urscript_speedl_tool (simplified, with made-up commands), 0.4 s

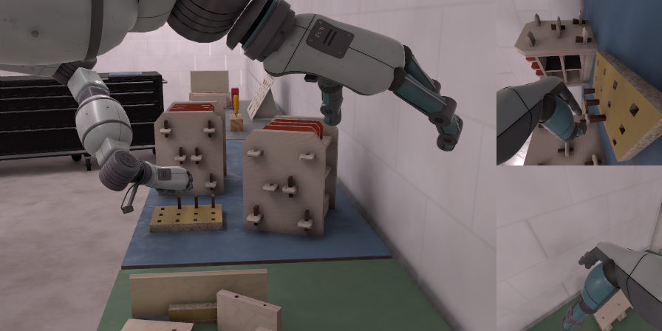R 159 108 584, 44 72 54, 77 0 -64, 119, tips 21 -14 152, 34 129 154, 9 130 155. L -216 473 1467, 3 49 87, -99 15 -5, 7, tips 21 -39 153, 24 -78 155, 9 -54 93. Base. Camera 565, 0 26 96, 100 1 0

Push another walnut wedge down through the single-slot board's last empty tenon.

right: speedl(in_tool([0.000, 0.000, 0.000, 0.00, 0.00, 0.00]), a=5)
right: rq_move(0)
right: set_thumb([0.000, 0.000, 0.000])
right: set_index([0.000, 0.000, 0.000])
right: set_middle([0.000, 0.000, 0.000])
left: speedl(in_tool([0.058, 0.011, 0.035, 0.00, 0.00, 0.00]), a=5)
left: rq_move(240)
left: set_thumb([0.000, 0.000, 0.000])
left: set_index([0.000, 0.000, 0.000])
left: set_middle([0.000, 0.000, 0.000])
set_base([0.000, 0.000, 0.000])
